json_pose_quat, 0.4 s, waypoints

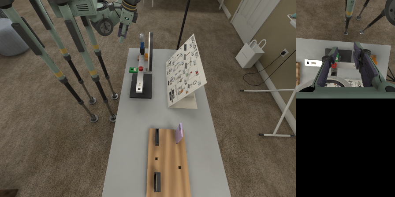R 342 -208 1063, -34 4 -94, 13 99 -1, 40. Base. Camera 364 -877 1475, 10 53 -84, 99 -17 2
{"arm": {"position": [0.342, -0.208, 1.063], "rotation": [0.173, -0.064, -0.983, -0.008], "gripper": 0.040}, "base": [0.000, 0.000, 0.000]}

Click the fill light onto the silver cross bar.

{"arm": {"position": [0.341, -0.209, 1.063], "rotation": [0.173, -0.065, -0.983, -0.009]}, "base": [-0.045, -0.073, 0.040]}
